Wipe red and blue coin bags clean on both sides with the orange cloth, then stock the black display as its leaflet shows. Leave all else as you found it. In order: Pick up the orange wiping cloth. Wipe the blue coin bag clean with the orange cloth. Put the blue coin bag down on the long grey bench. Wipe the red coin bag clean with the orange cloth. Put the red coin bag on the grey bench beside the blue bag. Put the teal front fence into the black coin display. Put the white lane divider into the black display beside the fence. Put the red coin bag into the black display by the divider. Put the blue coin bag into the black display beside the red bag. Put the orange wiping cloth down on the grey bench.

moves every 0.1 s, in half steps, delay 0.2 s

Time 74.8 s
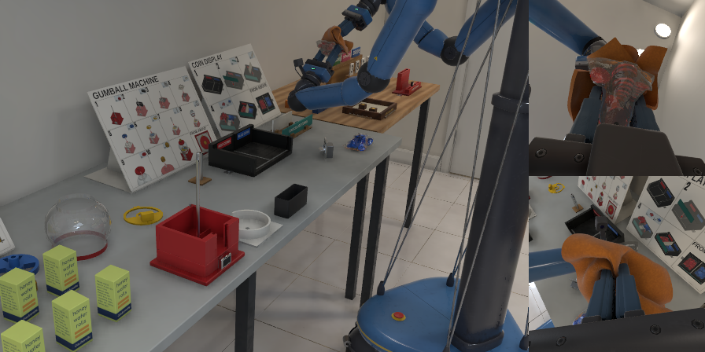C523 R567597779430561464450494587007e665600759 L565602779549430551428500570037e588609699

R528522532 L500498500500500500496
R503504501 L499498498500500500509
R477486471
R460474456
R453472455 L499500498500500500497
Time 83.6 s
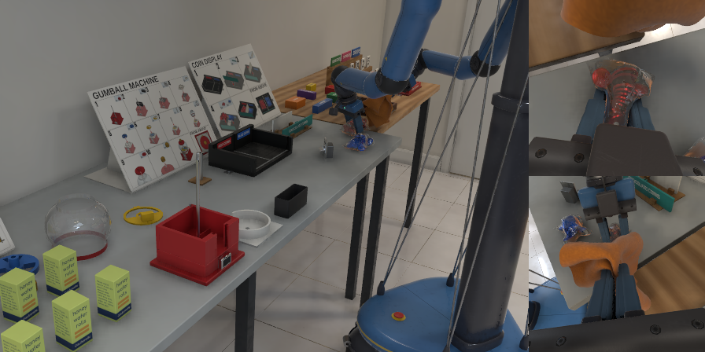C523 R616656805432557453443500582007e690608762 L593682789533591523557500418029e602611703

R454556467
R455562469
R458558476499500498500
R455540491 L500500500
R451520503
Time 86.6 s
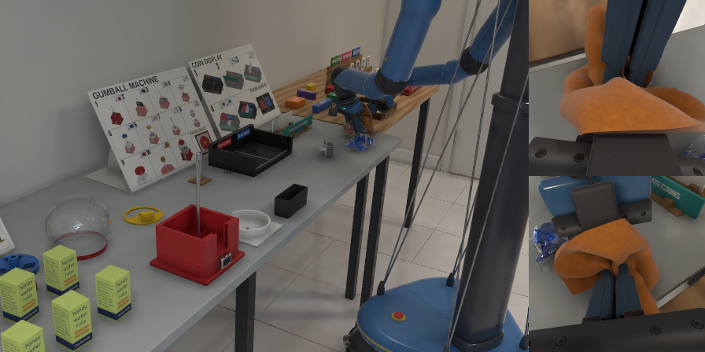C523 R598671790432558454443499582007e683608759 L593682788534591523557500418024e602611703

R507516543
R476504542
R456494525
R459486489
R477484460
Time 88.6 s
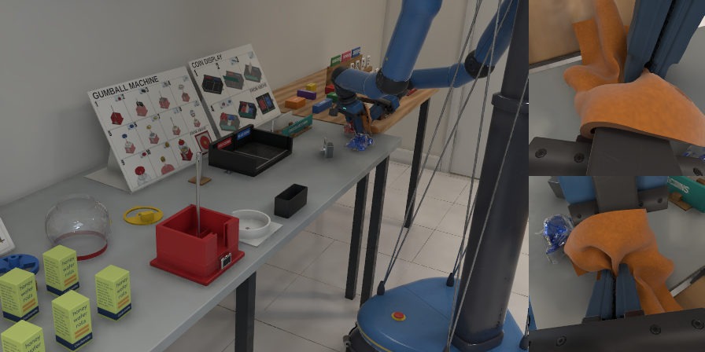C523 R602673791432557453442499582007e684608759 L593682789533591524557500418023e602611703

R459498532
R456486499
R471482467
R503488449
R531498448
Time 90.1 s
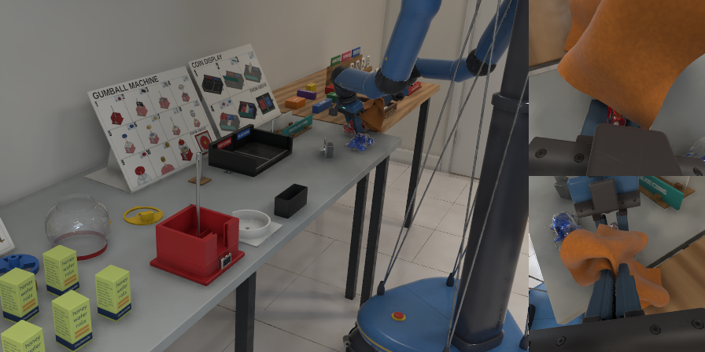C523 R613660803433557453442500582007e689608762 L593682789533591524557500418023e602611703

R513482510
R503494501
hold
hold
hold
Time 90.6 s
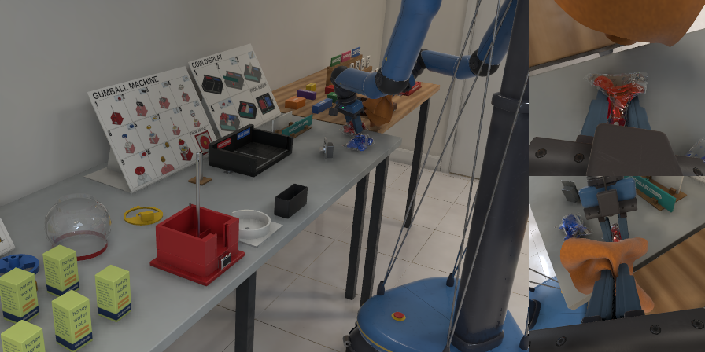C523 R617655806433557452442500582007e690608763 L593682789534591524557500418023e602611703

hold
hold
R500498500
hold
hold
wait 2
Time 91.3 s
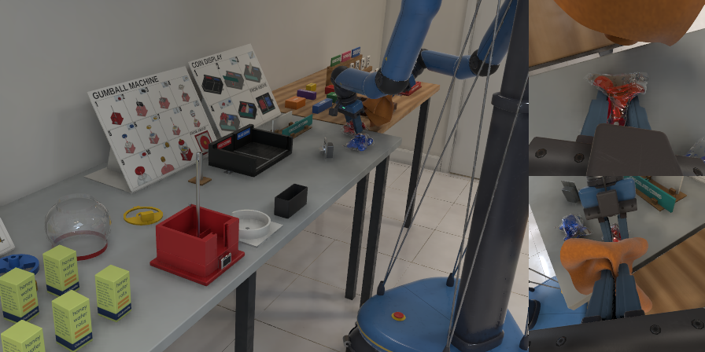C523 R617655806433557452442500582007e690608763 L593682789533591524557500418023e602611703

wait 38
L500500500500500500540
L500500500500500500540
L500498500500500500540
L500498500500500500540
L500498500500500500540
L501500497500500500540
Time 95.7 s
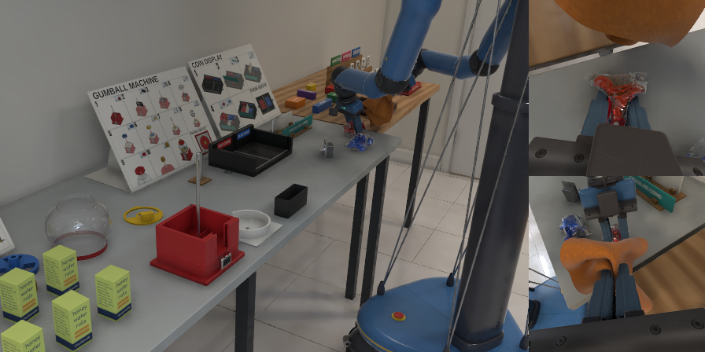C523 R617655806433557452442500582007e690608763 L593682789534591523557500418029e602611703

L501500497500500500538
L500500500
hold
hold
hold
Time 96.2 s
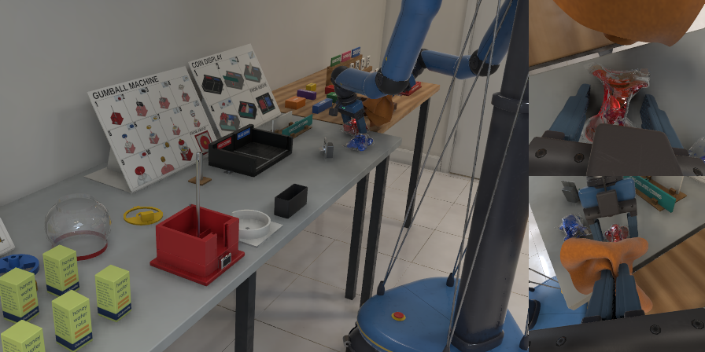C523 R617655806433557452442500582007e690608763 L593682789534591523557500418079e602611703

hold
L499496498
L497490497
L494480496
L490462491
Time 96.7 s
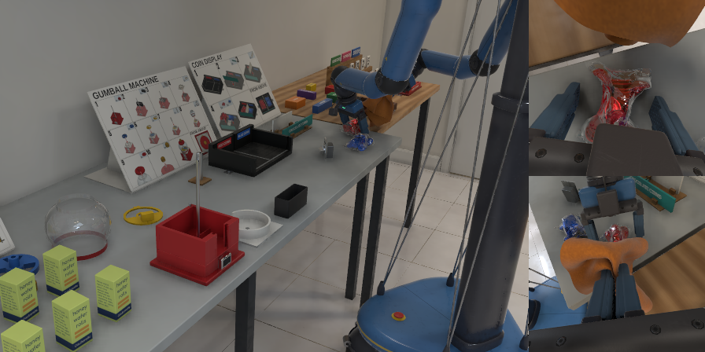C523 R617655806433557452442500582007e690608763 L593681789534591523557500418088e602611703

L484444487
L481432486
L483430485
L487446490
L491466493
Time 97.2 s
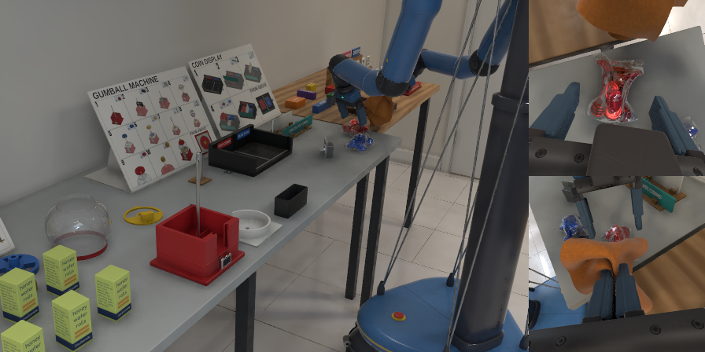C523 R617655806433557452442500582007e690608763 L589667787533591524557500418088e602612699

L495482498
hold
hold
R502498499 L498500501500500500460
R506490504 L484496502497496503460
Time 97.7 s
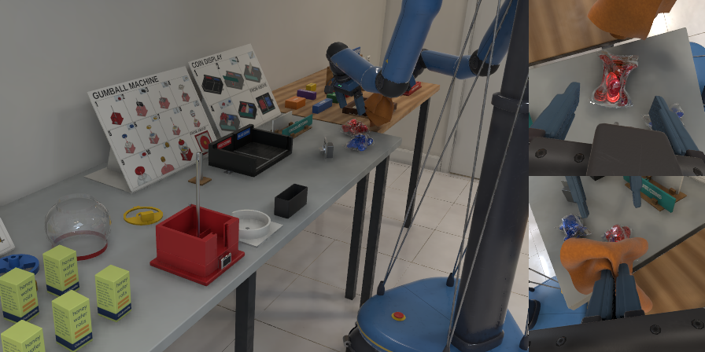C523 R617655806433557452442500582007e690608763 L587661785533591523557500418088e602612699

R511480511503498501500 L464494506492492508460
R521464519507498501500 L432492513485484511500
R528450525509498501500 L404494514480474515460
R531444528509496501500 L386498513477470518472
R532444526510496502500 L380504509476468521500
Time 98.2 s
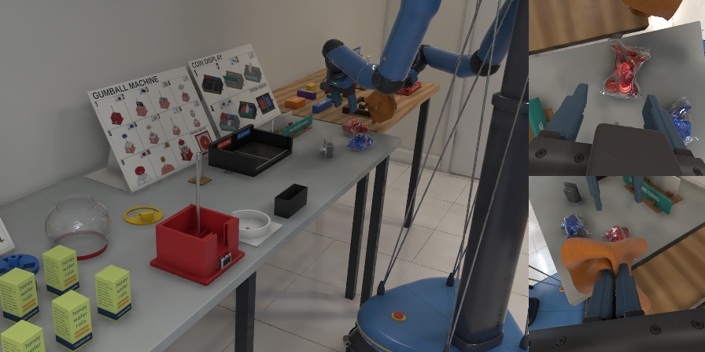C523 R621649809433558454442496581007e692608763 L576659787526595519565497424056e596608707

R525456518507498501500 L384510503478468524500
R515474511504498500500 L397518497481470523500
R507488506 L425520496485478517500
L455518495490488513500
R500498500501500502500 L479510496496494506500
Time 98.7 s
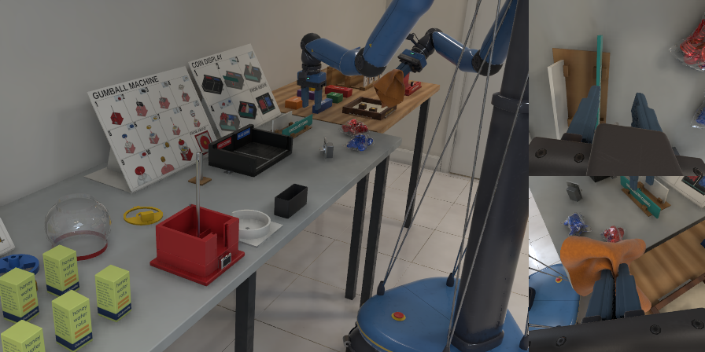C523 R627638815433561457440491580007e693607765 L546663789504600503584498446035e585599720

L495502498499498503500
hold
hold
hold
hold
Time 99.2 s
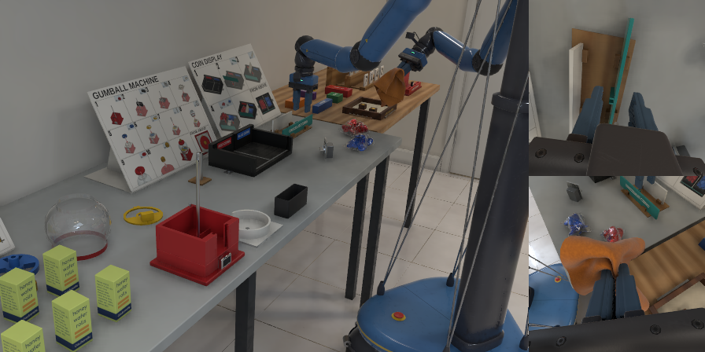C523 R627637815433561457440490580007e693607765 L541664788500600500586500450035e584598721

L500510500
L499520498
L499532498500498500500
L499542498
L499544498
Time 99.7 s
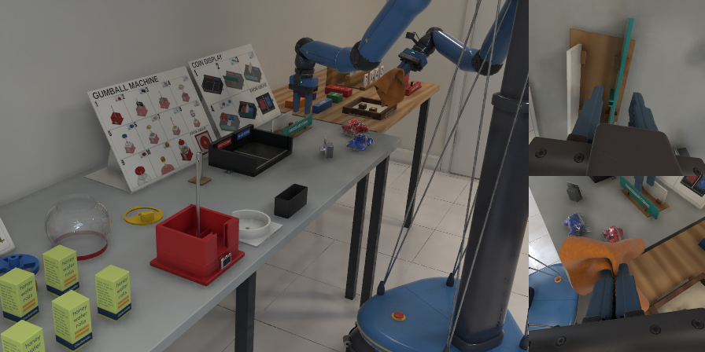C523 R627638815433561457441490580007e693607765 L541668788500600500587500450035e584597722

L499538498
L502526499
L502516499
hold
hold
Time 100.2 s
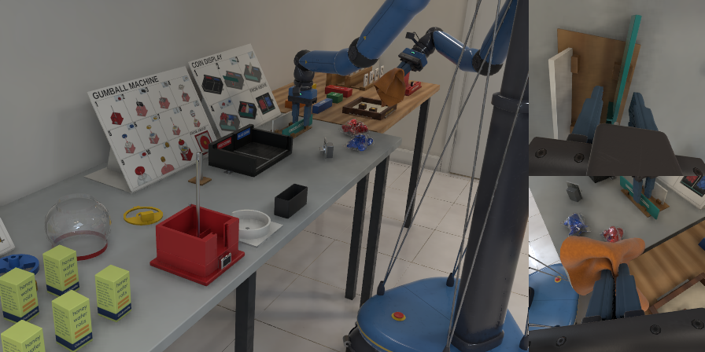C523 R627638815433561457441490580007e693607765 L541678788500600500587500450035e582595724

hold
L500500500
hold
L500500500500500500465
hold
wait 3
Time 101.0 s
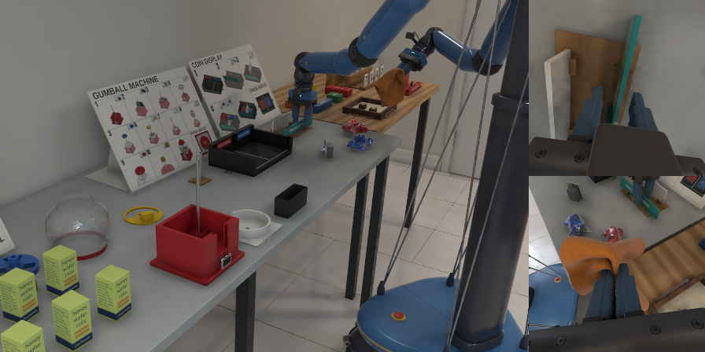C523 R627638815433561457440490580007e693607765 L541678788500600500587500450035e582595724

hold
hold
hold
hold
hold
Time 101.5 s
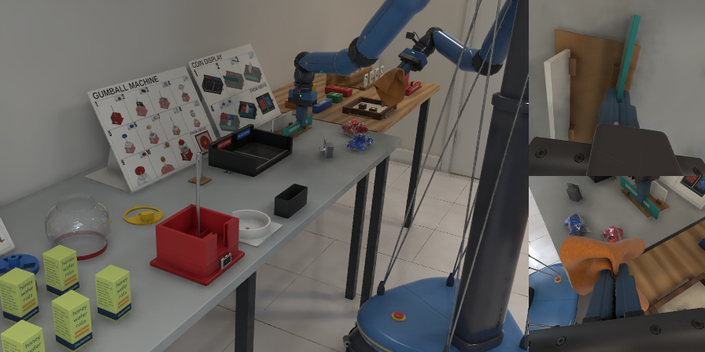C523 R627638815433561457441490580007e693607765 L541678788500600500587500451004e582595724

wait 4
L500492500
L500480500
L500464500
L499450498
L495438489
L487430479
L476436458497502499500
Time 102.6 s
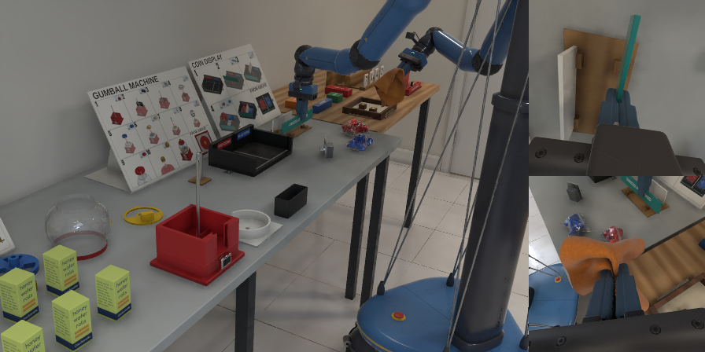C523 R627638815433561457440490580007e693607765 L541669788500600500587500450004e584598720

L466446438496504500500
L461458421496504500500
L459468411
L458480405498502501500
L460488404
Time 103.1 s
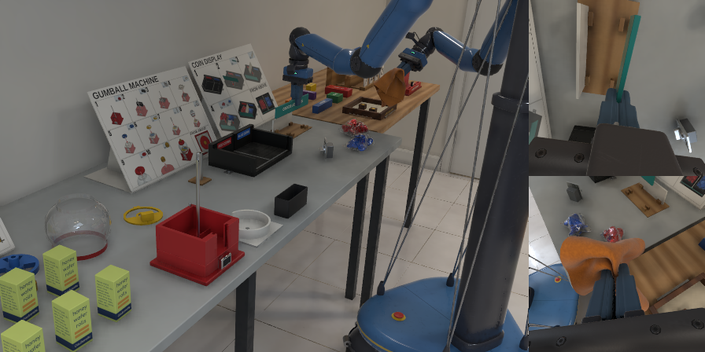C523 R627638815433561457440490580007e693607765 L533654772500600498586500448004e583603710

L464492402499498503500
L466494402500496504500
L468496401502498504500
L469498400502498504500
L476502400501496502500
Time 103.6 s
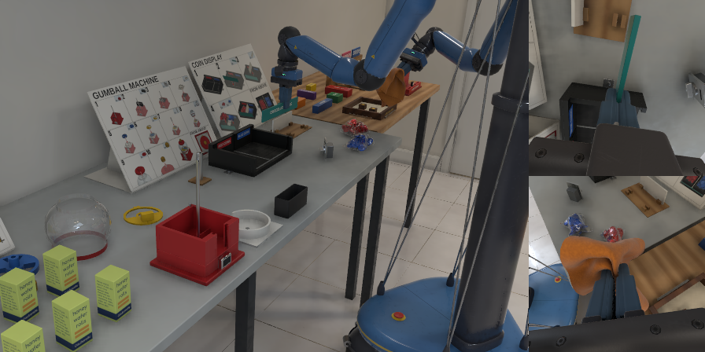C523 R627638815433561457440490580007e693607765 L522651746497600499586502449004e585609696

L483508401
L489516405499498498500
L496524413500498496500
L501532435500500496500
L502538458498500496500
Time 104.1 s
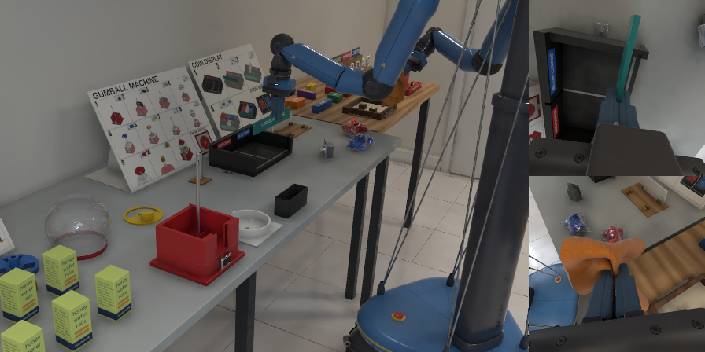C523 R627638815433561457440490580007e693607765 L517654718498600500587502451004e590612685

L503530481
L502520495
hold
hold
hold
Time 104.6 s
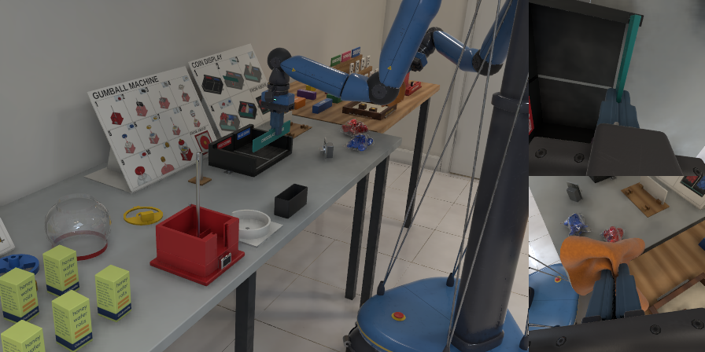C523 R627638815433561457441490580007e693607765 L517661710500600500587500451004e592613683

L500502500502500499500
L499504498
L499504498504500498500
L500506500
L500506500502500499500
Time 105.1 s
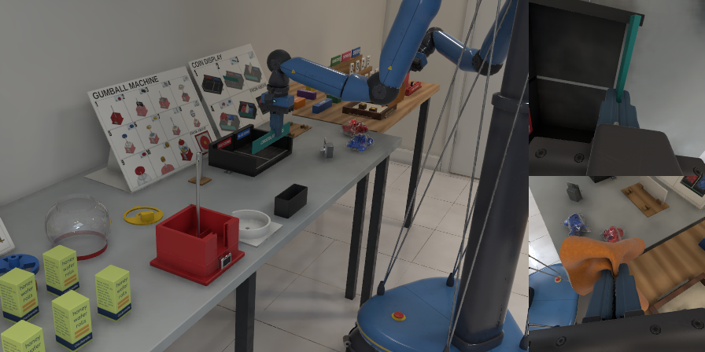C523 R627638815433561457440490580007e693607765 L517662710501600502587500451004e591613683

L501506497
L503504497502500499500
hold
L498500501
L496502502
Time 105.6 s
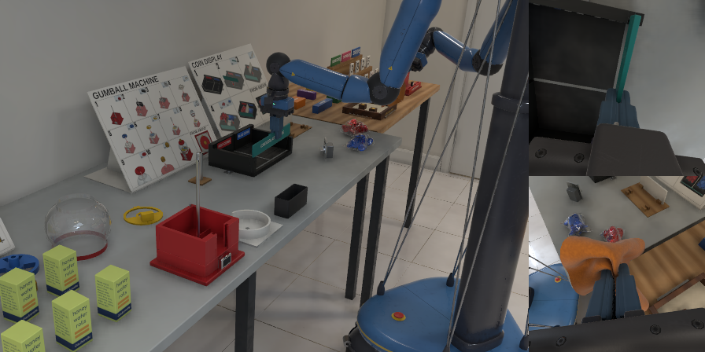C523 R627638815433561457441490580007e693607765 L517664710501600503587500451004e592613682

L494502502
L494502500
L497504497
L501504493
L502504495
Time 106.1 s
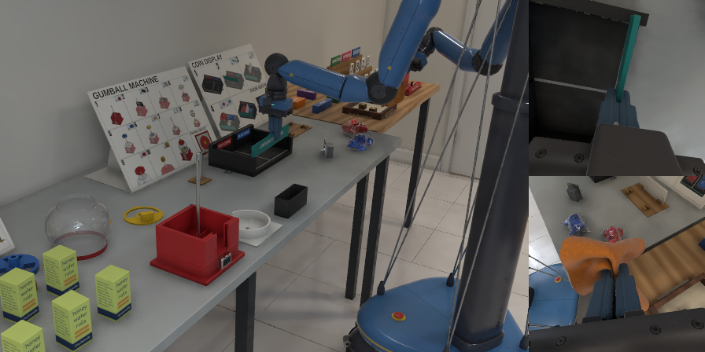C523 R627638815433561457440490580007e693607765 L516665710502600503588500452004e591613682

L501504497498502501500
L501502497496502502500
L501502497
L499500498
L497500499498498501500
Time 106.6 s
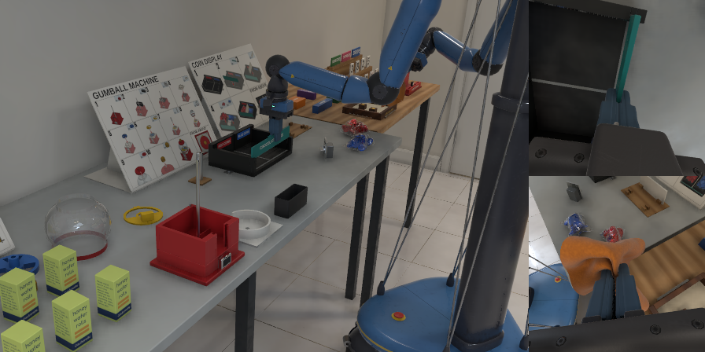C523 R627638815433561457441490580007e693607765 L517666710501600502587500450004e592613682

L496502500498496501500
L496504502
L498508501497498503500
L501512502497500503500
hold
